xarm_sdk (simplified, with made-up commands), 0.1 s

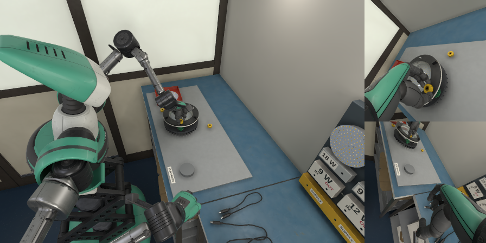R 362 -380 955, 1 0 -100, 71 70 1, 30, tips 16 16 107, 16 78 107, 6 43 74, -10 40 66, -21 39 60. L 491 100 907, 0 1 -100, -67 -74 -1, 18, tips 16 -30 124, 24 -63 126, 6 -63 125, -9 -40 63, -21 -39 57. Base. Camera 295 -664 1605, 19 72 -67, 96 -27 -1
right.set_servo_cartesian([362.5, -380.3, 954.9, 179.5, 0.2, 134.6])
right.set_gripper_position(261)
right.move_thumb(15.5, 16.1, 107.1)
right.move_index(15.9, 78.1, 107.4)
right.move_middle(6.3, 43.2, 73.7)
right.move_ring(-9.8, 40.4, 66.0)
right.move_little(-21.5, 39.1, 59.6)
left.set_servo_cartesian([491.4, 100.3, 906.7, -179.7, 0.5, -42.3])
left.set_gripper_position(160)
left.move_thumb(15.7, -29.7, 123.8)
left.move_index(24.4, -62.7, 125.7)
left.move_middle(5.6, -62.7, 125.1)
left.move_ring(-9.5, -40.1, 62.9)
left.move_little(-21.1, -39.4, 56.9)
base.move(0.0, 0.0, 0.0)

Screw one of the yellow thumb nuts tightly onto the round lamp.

right.set_servo_cartesian([362.2, -380.6, 955.2, 179.5, 0.3, 134.6])
right.set_gripper_position(264)
right.move_thumb(15.6, 15.2, 108.0)
right.move_index(15.7, 78.6, 107.6)
right.move_middle(6.3, 43.2, 73.8)
right.move_little(-21.3, 39.1, 59.7)
left.set_servo_cartesian([488.8, 100.6, 906.7, -180.0, 0.5, -72.2])
left.set_gripper_position(27)
left.move_thumb(16.4, -40.4, 121.1)
left.move_index(22.8, -54.3, 123.3)
left.move_middle(5.5, -56.7, 122.8)
left.move_ring(-9.5, -40.1, 60.8)
left.move_little(-20.6, -39.9, 54.9)
base.move(-0.1, 0.0, 0.0)
